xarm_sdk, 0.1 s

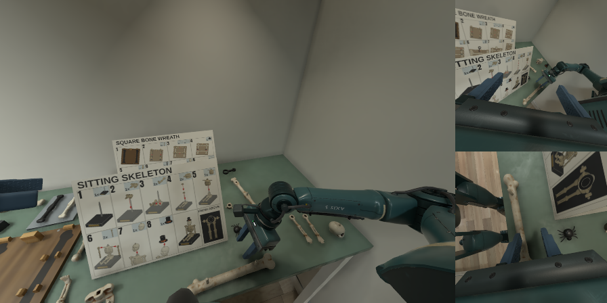R 322 -125 82, -2 43 -90, 100 6 0, 40. L 343 230 395, 42 -79 -45, -73 -59 35, 110. Base. Camera 116 -22 570, 81 -21 -55, -25 -97 0
right.set_servo_cartesian([322.4, -125.4, 82.0, 179.9, -25.3, 93.4])
right.set_gripper_position(310)
left.set_servo_cartesian([343.2, 229.9, 395.4, 142.3, -55.3, -18.6])
left.set_gripper_position(850)
base.move(0.0, 0.0, 0.0)

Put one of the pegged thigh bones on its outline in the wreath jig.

right.set_servo_cartesian([305.7, -105.6, 86.0, 179.9, -25.3, 92.9])
left.set_servo_cartesian([343.0, 230.2, 395.4, 142.2, -55.3, -18.6])
base.move(-0.1, 0.2, 0.0)
